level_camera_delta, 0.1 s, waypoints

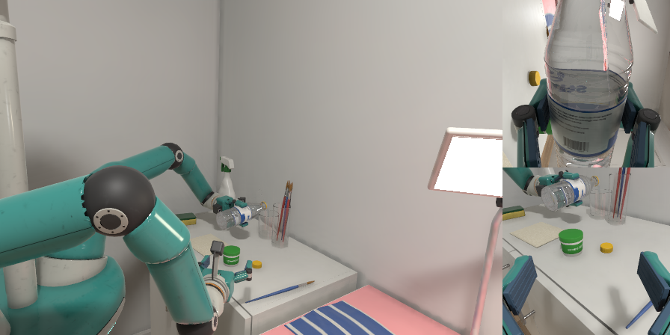R -42 383 740, 18 0 98, 98 0 -18, 96. L -13 373 1076, 64 0 -77, -9 -99 -7, 60. Camera 488, 1 18 98, 100 -4 0

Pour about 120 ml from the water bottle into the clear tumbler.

R500499500501500500500 L500496499496500504498
